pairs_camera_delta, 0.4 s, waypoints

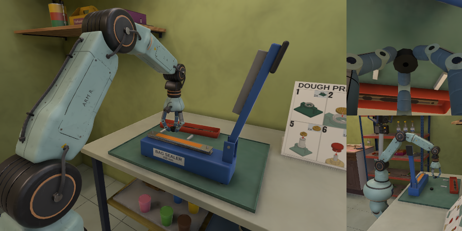R 2 57 856, -1 94 33, -69 -25 68, 25, tips 0 -19 146, 19 10 146, -19 11 147. Base. Camera 423, 1 -95 -33

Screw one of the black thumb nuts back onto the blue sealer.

position x=-14 y=-46 z=-32 rotation rx=-0.1 ry=-15.2 rz=-4.9 grip=-15 thumb thumb_x=+0 thumb_y=+7 thumb_z=-3 index index_x=-11 index_y=-5 index_z=-5 middle middle_x=+11 middle_y=-7 middle_z=-5 | base forward=+0 left=+0 turn_left=+0.0
